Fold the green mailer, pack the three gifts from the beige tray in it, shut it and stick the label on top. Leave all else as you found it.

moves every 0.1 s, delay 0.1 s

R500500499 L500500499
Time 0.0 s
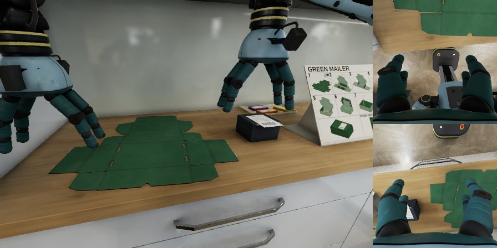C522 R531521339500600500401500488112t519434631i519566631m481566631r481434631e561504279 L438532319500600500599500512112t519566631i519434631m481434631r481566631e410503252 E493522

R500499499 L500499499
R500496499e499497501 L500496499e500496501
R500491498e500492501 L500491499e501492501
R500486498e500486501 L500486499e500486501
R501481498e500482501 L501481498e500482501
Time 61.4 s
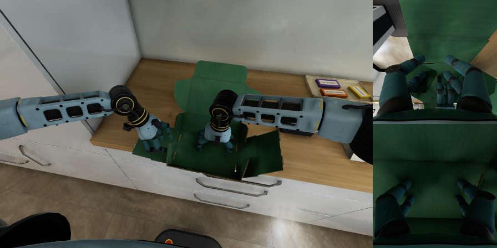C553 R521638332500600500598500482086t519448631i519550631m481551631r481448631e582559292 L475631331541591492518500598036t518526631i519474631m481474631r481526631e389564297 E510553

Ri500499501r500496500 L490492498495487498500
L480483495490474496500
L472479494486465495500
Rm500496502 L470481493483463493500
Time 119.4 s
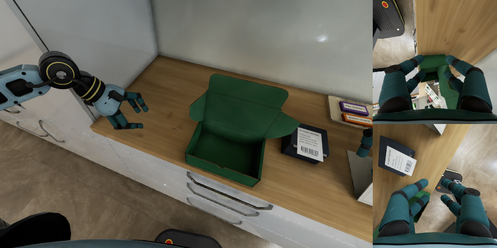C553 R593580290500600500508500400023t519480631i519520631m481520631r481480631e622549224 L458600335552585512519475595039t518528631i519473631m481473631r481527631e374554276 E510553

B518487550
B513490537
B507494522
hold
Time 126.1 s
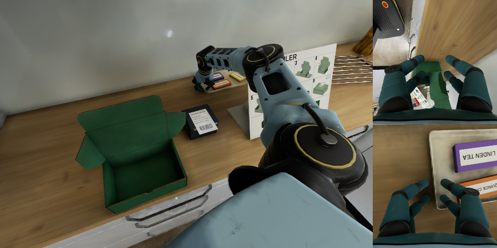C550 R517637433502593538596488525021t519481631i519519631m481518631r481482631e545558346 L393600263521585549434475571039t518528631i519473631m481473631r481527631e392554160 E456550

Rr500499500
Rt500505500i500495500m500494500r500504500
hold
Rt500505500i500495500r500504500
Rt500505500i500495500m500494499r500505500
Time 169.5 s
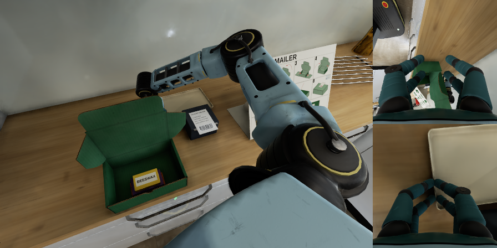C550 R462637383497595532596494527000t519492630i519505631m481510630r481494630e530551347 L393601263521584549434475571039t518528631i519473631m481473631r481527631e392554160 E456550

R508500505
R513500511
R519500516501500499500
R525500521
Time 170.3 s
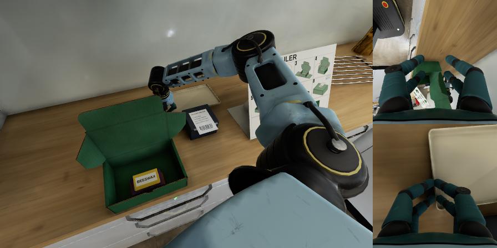C550 R473637393498595533596493527000t519492630i519505631m481510630r481494630e538551347 L393601263521584549434475571039t518528631i519473631m481473631r481527631e392554160 E456550

R537499532e513500499 Le499501501
R537499532501501499500
R537499532i500497498
R536499532502500499500
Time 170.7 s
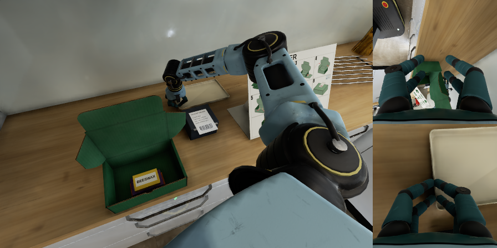C550 R485637404499594534596491527000t519492630i519505631m481511630r481494630e543552347 L393600263521584549434475571039t518528631i519473631m481473631r481527631e392554160 E456550

R537499532502500499500
R537499532502500499500
R537499532i500497499
R536499531502500499500
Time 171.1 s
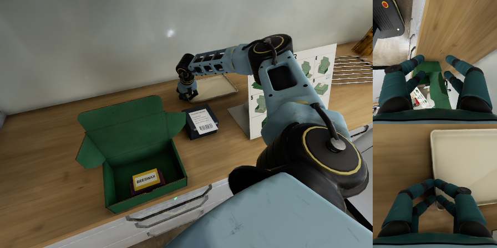C550 R498637416500594535596490526000t519492630i519505630m481511630r481494630e547553346 L393600263521585549434475571039t518528631i519473631m481473631r481527631e392554160 E456550

R534499529
R531498527502500499500
R528499524
R522499519
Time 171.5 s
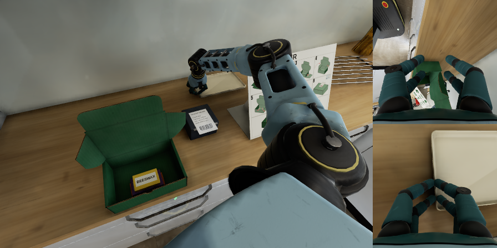C550 R510637426501593536596489526000t519492630i519506630m481511630r481495630e547556346 L393600263521585549434475571039t518528631i519473631m481473631r481527631e392554160 E456550

R517499514
R512499509
R508499506501500499500r500504499
hold
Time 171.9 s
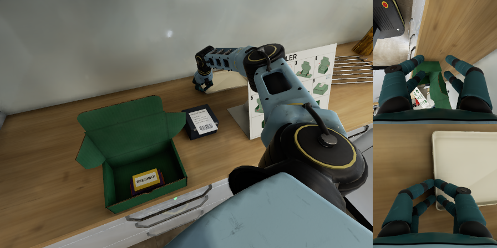C550 R516637432501593537596489526000t519492630i519506630m481511630r481495630e545558346 L393600263521585549434475571039t518528631i519473631m481473631r481527631e392554160 E456550

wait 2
R501499499
hold
R501498499
R501498498
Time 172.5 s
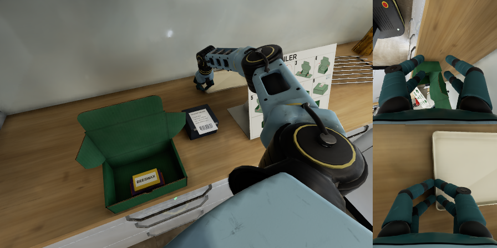C550 R517637433502593537596488526000t519492630i519506630m481511630r481495631e544559346 L393600263521585549434475571039t518528631i519473631m481473631r481527631e392554160 E456550

hold
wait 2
Rt500501500i500498499m500498500r500502499
Rt500497501i500503500m500501500r500496500
Rt500492501i500510501m500505501r500490501
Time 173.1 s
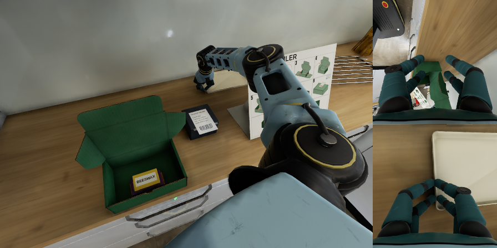C550 R517636433502593537596488526000t519492630i519506630m481511630r481495631e545559346 L393600263521585549434475571039t518528631i519473631m481473631r481527631e392554160 E456550

Rt500491500i500511500m500506500r500489500
Rt500493500r500491500
Ri500505500m500503500
hold
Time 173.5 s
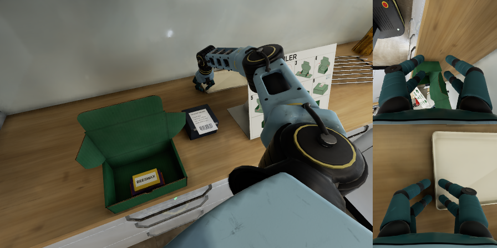C550 R517636433502593537596488526015t519484631i519515631m481516631r481485631e545558346 L393600263521585549434475571039t518528631i519473631m481473631r481527631e392554160 E456550

hold
R500493499t500497500i500503500m500503500r500497500
R500484499
R499475496500501501500t500495500i500506500m500505500r500495500
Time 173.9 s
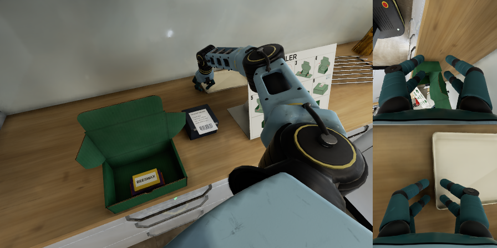C550 R517635433502593537596488526021t519481631i519518631m481518631r481482631e545558346 L393600263521585549434475571039t518528631i519473631m481473631r481527631e392554160 E456550

R498470492499501501500r500496500
R496468486498502502500t500495500i500506500m500506500r500494500
R493467479496503504500
R489466470494504506500t500495500i500505500m500506500r500494500e524482492
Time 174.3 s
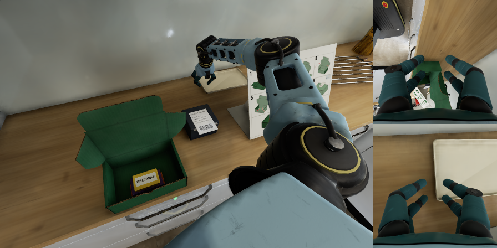C550 R516625431501593536596490525032t519476631i519524631m481524631r481476631e550554346 L393600263521585549434475571039t518528631i519473631m481473631r481527631e392554160 E456550

R487466461493506507500i500504500
R485467451492509506500t500495500i500506500m500505500r500494500
R484470443491513506500t500496500m500504500r500496500
R483472435490516505500t500494500i500506500m500506500r500494500
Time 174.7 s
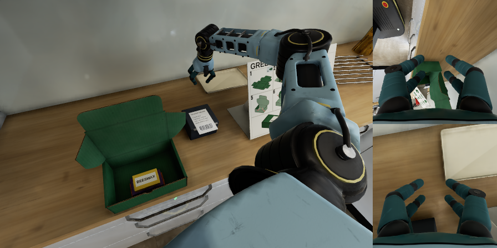C550 R511614417496595530599499517042t519471631i519529631m481529631r481471631e560548342 L393600263521585549434475571039t518528631i519473631m481473631r481527631e392554160 E456550

R483475430489519505500r500496500
R483476427489521504500t500495500i500505500m500505500r500495500
R483479425489522503500
R483479424489523502500t500495500i500505500m500505500r500495500
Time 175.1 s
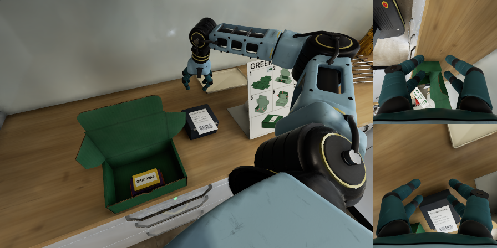C550 R505605393496598520600506494053t519465631i519534631m481534631r481466631e569548338 L393600263521585549434475571039t518528631i519473631m481473631r481527631e392554160 E456550

R484481423488523502500
R488484437490519502500
R493490461
R498496483496505500500
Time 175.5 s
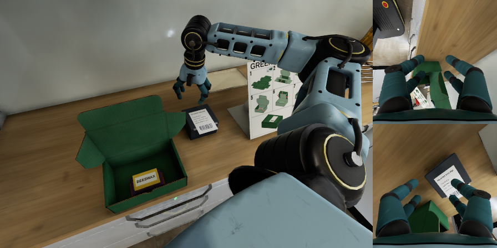C550 R500599369497599511595507469061t519461631i519538631m481538631r481462631e573549336 L393600263521585549434475571039t518528631i519473631m481473631r481527631e392554160 E456550

hold
hold
hold
hold
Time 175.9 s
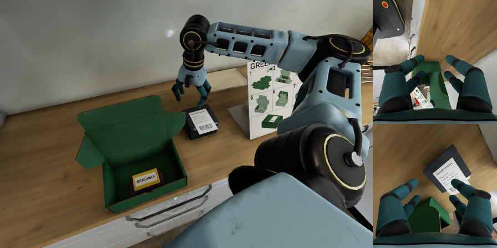C550 R499599367497600508594506467061t519461631i519538631m481538631r481462631e573548336 L393600263521585549434475571039t518528631i519473631m481473631r481527631e392554160 E456550

hold
B498501496
B494504485
B488508469
B482513454
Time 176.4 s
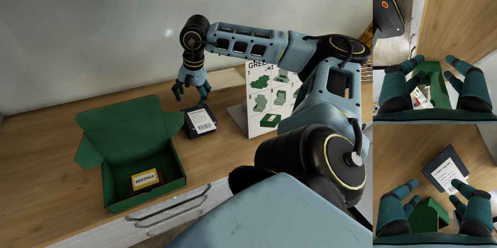C550 R500599367497600508594505467061t519461631i519538631m481538631r481462631e573548335 L393600263521585549434475571039t518528631i519473631m481473631r481527631e392554159 E456550

B478516443
B475518435
B474519432
B474519433
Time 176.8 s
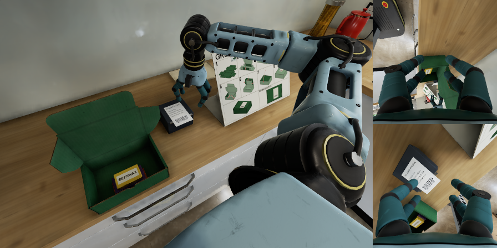C550 R500599367497600508594506467061t519461631i519538631m481538631r481462631e573548335 L393600263521585549434475571039t518528631i519473631m481473631r481527631e392554160 E456550

B476517439
B480514448
B485511461
B491506477
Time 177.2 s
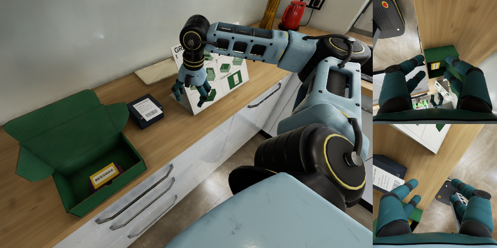C550 R499599367497600508594506467061t519461631i519538631m481538631r481462631e572548336 L392600263521584549434475571039t518528631i519473631m481473631r481527631e391554161 E456550

hold
hold
hold
hold
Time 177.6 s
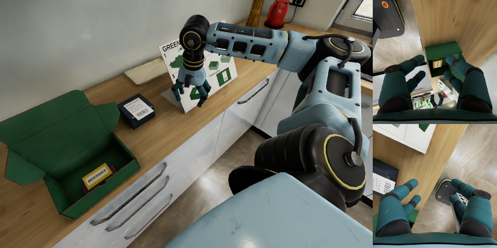C550 R499599367497600508594506467061t519461631i519538631m481538631r481462631e573548336 L392600263521585549434475571039t518528631i519473631m481473631r481527631e391554161 E456550

hold
hold
hold
hold
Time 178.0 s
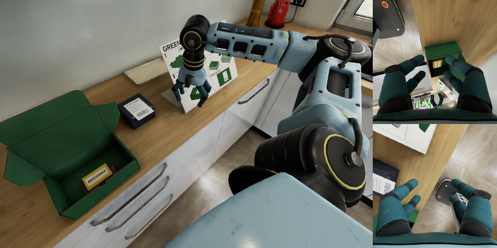C550 R499599367497600508594506467061t519461631i519538631m481538631r481462631e573548336 L393600263521584549434475571039t518528631i519473631m481473631r481527631e392554160 E456550

hold
E513501
E539503
E573505
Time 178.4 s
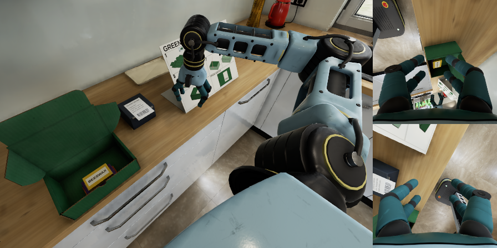C550 R501599367497600508594505466061t519461631i519538631m481538631r481462631e574548335 L393600264522585549435475572039t518528631i519473631m481473631r481527631e391554161 E457550

E605507
E627509
E634509
E626509
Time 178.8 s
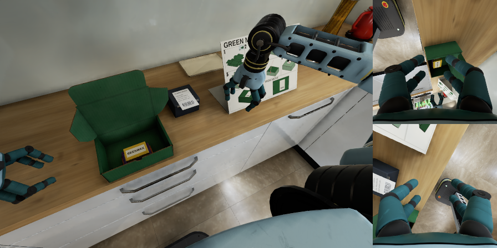C551 R551598355501600509574505433061t519461631i519538631m481538631r481462631e606548298 L412600301538585537467475591039t518528631i519473631m481473631r481527631e371554207 E479552

E604507
E570505
hold
hold
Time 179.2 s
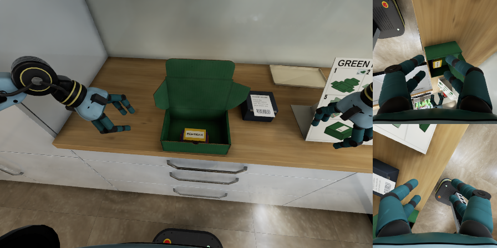C553 R600598316505600507534505406061t519461631i519538631m481538631r481462631e623547240 L452599333551585515513475596039t518528631i519473631m481473631r481527631e372553268 E507553

hold
hold
hold
hold
R499499500500501502500t500499500i500501500m500501500r500498500 L502499498t500499500i500501500m500501500r500499500
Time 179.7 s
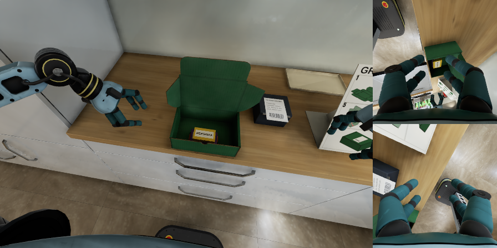C554 R604598311505600507529505405061t519461631i519538631m481538631r481462631e623547233 L457599335552585512518475595039t518528631i519473631m481473631r481527631e374553274 E510554

R495498508497508511500i500502500m500502500 L513499496501499503500
R490498517494515521500t500498500i500503500m500503500r500497500 L526498493503497506500
R487498524492521528500 L536498491503496508500t500499500i500501500m500501500
R486498527492523531500t500497500i500503500m500503500r500497500 L539498490504496509500m500501500r500499500
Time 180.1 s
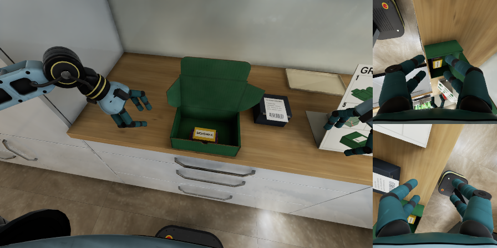C554 R602597315490599503518504402064t519460631i519540631m481540631r481460631e623546237 L463599334548586515517474595037t518527631i519473631m481473631r481526631e375554278 E510554

R486498527492523532500t500498500r500498500 L540498489504496509500t500495498i500507498m500508498r500492498
R485498525493523532500t500497500i500503500m500503500r500497500 L540498488504497509500t500499500i500501500m500501500r500499500
R485498525493524532500 L540498489503497509500t500494499i500509498m500509498r500491498
R485498525492524532500t500498500i500503500m500503500r500497500 L539499490502497509500t500501501i500499501m500499501r500501501
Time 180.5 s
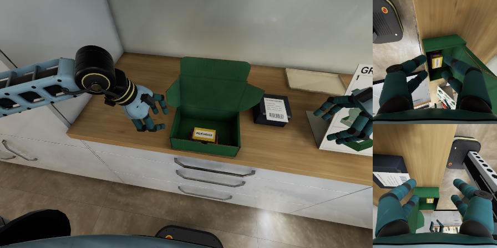C554 R596597324454589501490495401070t519457631i519543631m481543631r481457631e621545245 L476599330537591520516472595031t518524631i519477630m481477631r481523630e383556290 E510554

R485498526492524532500i500502500m500502500r500498500 L539501490502496508500t500496499i500506499m500506499r500494499e543498540
R484499525492523532500t500498500i500503500m500503500r500497500 L539503490501497508500t500501501i500498501m500497501r500503501
R483499525492524532500 L539505490500497508500
R482500524492524532500t500497500i500503500m500503500r500497500 L538507491499498508500
